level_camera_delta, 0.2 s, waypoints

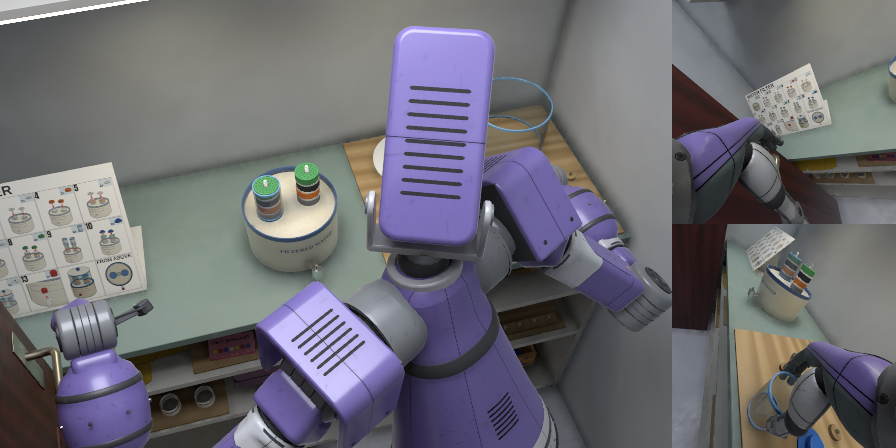R 277 1225 953, 0 100 -1, -90 0 43, 53, tips 15 13 124, 24 81 125, 7 81 125, -10 41 63. L -415 995 558, 0 100 0, 67 0 -74, 96, tips 15 12 123, 21 -106 124, 4 -106 125, -13 -107 122. Base. Camera 1307, -2 78 63, 100 3 0

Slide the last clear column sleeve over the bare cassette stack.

R493478501500500500485t501515498i500492499m500491499r500500498 L500500500 B500500500
